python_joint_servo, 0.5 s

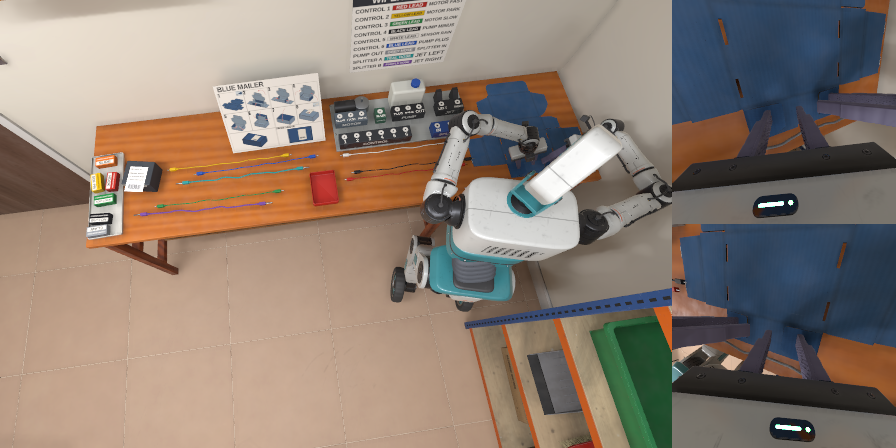R joints 76 63 -82 85 -72 82 5, 463 -309 831, -10 39 -92, 24 -88 -40, 46. L joints 100 -10 -114 77 -77 44 -81, 436 -206 832, 11 -40 -91, 24 -88 41, 46. Torso joints 305. Base. Camera -411 507 2217, 32 5 -95, 13 -99 0
right.servo_j([1.326, 1.092, -1.428, 1.492, -1.262, 1.433, 0.087])
right.gripper.move(0.046)
left.servo_j([1.746, -0.172, -1.988, 1.341, -1.345, 0.764, -1.419])
left.gripper.move(0.046)
torso.move(0.305)
base.move(0.000, 0.000, 0.000)

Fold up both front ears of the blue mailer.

right.servo_j([1.532, 1.090, -1.432, 1.547, -1.341, 1.604, 0.207])
right.gripper.move(0.045)
left.servo_j([1.896, -0.181, -1.868, 1.283, -1.189, 1.077, -1.492])
left.gripper.move(0.045)
torso.move(0.304)
